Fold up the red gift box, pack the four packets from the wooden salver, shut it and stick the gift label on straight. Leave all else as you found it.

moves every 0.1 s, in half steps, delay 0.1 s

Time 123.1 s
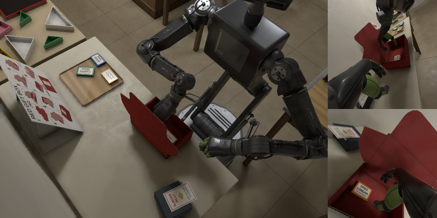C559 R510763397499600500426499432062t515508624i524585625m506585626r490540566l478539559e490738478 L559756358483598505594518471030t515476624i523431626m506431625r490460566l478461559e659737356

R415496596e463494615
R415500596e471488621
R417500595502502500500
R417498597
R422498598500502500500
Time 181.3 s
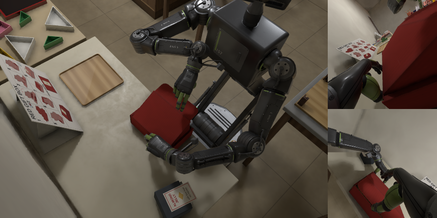C559 R534745408490597478458476413080t515500625i523595625m506594625r490540566l478539560e486728477 L504781374479592532572537441061t515491625i524416626m507416625r490460566l479461560e601752364

Rt500498500i500502500m500501500r500499502
Rt500494500i499506500m499505500r499499518l501497507
Rt500491499i498509499m498509500r498513543l501502530
Rt500491498i498506499m498510500r497549552l496530547
Ri499505499m499508500r498563536l492561535
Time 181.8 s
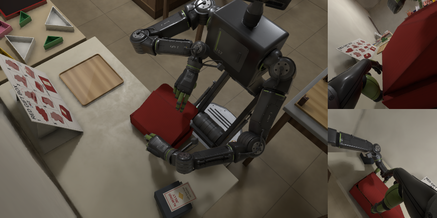C559 R534745408490597478458476413095t515492624i522602625m505601626r489543598l481537580e487728477 L504781374478592532572537442060t515491625i524416626m507416625r490460566l479461560e601752364

Rr499552512l492557514
Rr500524500l498537495
Rr500510498l500514494
Rl501506496
Rl500503498
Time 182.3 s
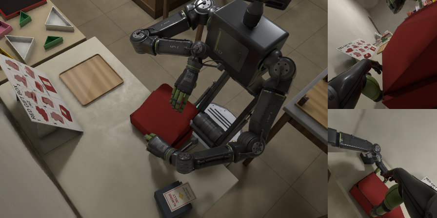C559 R534745408490597478458476413096t515488623i521606624m504607626r487605622l472602604e486728477 L504781374478592532572537442060t515491625i524416626m507416625r490460566l479461560e601752364

hold
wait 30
Ri501503499m500508498r499508497l499502499
Rl497502499
Ri502503499m500508498r498507497l496502499
Ri502503499m500508498r498507497l497502499
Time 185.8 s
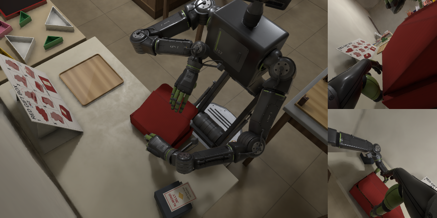C559 R534745408490597478458476413096t515488623i522608623m504614624r486614619l470604602e486728477 L504781374478592532572537442060t515490625i524416626m507416625r490460566l479461560e601752364

Ri501503498m500508497r499507497l498502499
Rm500508497r499507496l499502499
Ri500503499m500508497r500507496l499502499
Ri500503498m500508496r499507496l499502498
Rm500507496r499507496
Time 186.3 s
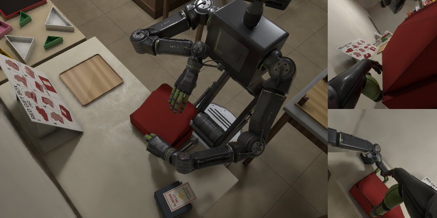C559 R534745408490597478458476413096t515488623i523609623m504626620r485624613l467607601e486728477 L504781374478592532572537442060t515490625i524416626m507416625r490460566l479461560e601752364

Ri500503499m500507496r499507495l499502498
Rm500506496r500507495l499502499
Rm500505497r500506495
Ri500503498r500504497
R500504500507498496500i500503498r500503498l500502498
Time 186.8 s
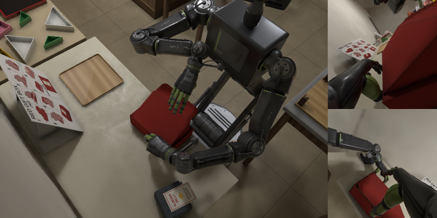C559 R534745408490597478458476413096t515488623i523611622m504636614r484635606l467608600e486728477 L504781374478592532572537442060t515490625i524416626m507416625r490460566l479461560e601752364

R497512497515496492500m500502499l500502498
R497514495518496491500i501503499m500502500r500502499
R497514497519498493500r500502498l499502498 Lt500500499
R500518498518498491500m500502499
R500522498518500491500i500503498m500503498
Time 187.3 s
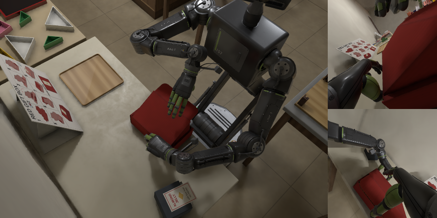C559 R533749407496600493459492409096t515488623i524613621m504638613r484639604l467607601e487728476 L504781374478592532572537442060t515490624i524416626m507416625r490460566l479461560e601752364

R500524500518500491500i500503498l500502498
R498524499518500491500
R489520488515500494500i500505497m500501499
R481516482508500498500i500505497m500501500l499502499
R482520484495500503500i500506497m500501500
